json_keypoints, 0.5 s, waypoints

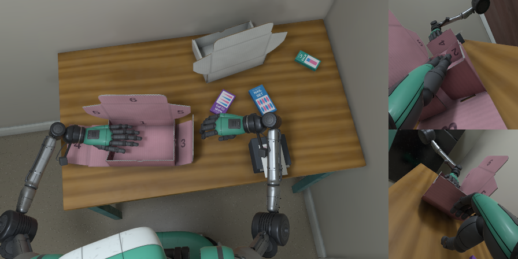R 505 -231 875, 1 44 -90, 7 89 44, 52, tips 15 13 125, 21 80 125, 4 80 125, -12 81 122, -28 83 109. L 498 107 806, -12 -46 -88, -3 89 -46, 28, tips 51 -106 74, 27 -143 97, 5 -153 102, -18 -145 97, -40 -123 85. Base. Camera 127 -153 2111, 31 -1 -95, -5 -100 0
{"right": {"points": [503.6, -284.2, 982.9, 502.6, -263.2, 859.4, 507.6, -198.5, 891.6], "thumb": [15.3, 12.9, 124.7], "index": [21.1, 80.5, 125.5], "middle": [4.2, 80.3, 125.4], "ring": [-12.3, 81.2, 122.0], "little": [-27.6, 82.6, 109.2]}, "left": {"points": [511.8, 162.4, 911.2, 496.9, 127.9, 794.8, 498.2, 85.7, 816.9], "thumb": [50.9, -105.7, 73.7], "index": [26.8, -143.5, 96.9], "middle": [4.7, -153.2, 101.5], "ring": [-17.6, -145.1, 97.2], "little": [-40.3, -122.5, 84.9]}, "base": [0.0, 0.0, 0.000]}

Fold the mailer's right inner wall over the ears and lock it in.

{"right": {"points": [509.9, -183.3, 994.7, 510.1, -148.2, 874.4, 514.8, -87.5, 914.0], "thumb": [15.1, 12.4, 124.5], "index": [21.1, 80.7, 125.5], "middle": [4.2, 80.4, 125.3], "ring": [-12.3, 81.4, 122.0], "little": [-27.5, 82.4, 109.1]}, "left": {"points": [513.1, 163.5, 893.5, 495.1, 128.8, 777.5, 497.0, 86.1, 800.0], "thumb": [49.1, -105.2, 75.5], "index": [26.8, -143.3, 97.1], "middle": [4.8, -153.2, 101.5], "little": [-40.3, -122.4, 85.4]}, "base": [0.1, -0.1, 0.000]}
